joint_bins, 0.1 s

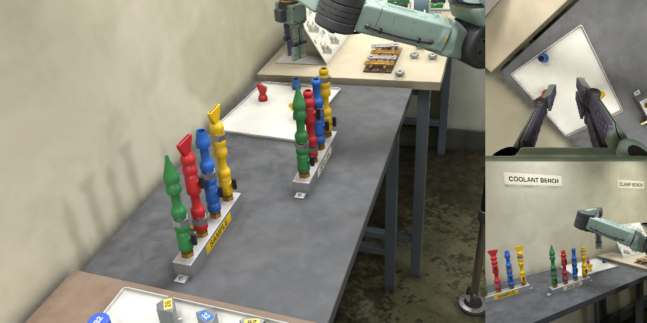R joints -25 112 84 96 68 94 69, 681 -220 141, -1 0 -100, -62 78 1, 35. Torso joints 618. Base. Camera 540 1376 717, 18 -84 -50, -98 -14 -12

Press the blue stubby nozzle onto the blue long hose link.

139 125 134 122 132 125 125 75 128 128 128 128
